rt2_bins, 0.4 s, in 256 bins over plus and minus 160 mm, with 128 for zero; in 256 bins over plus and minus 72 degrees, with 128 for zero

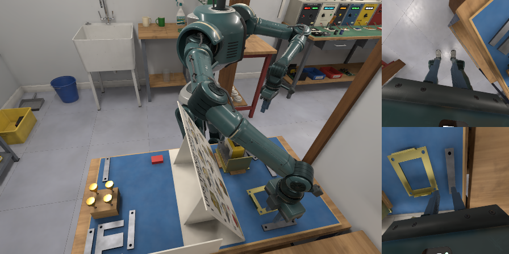R 493 -498 69, 0 0 -100, 74 -68 -1, 29. L 329 18 104, 0 0 -100, -21 -98 0, 30. Base. Camera 386 -897 693, -35 66 -66, 87 49 4

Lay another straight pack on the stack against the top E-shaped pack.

0 131 115 118 128 128 119 189 128 128 128 128 128 128 186 128 128 128
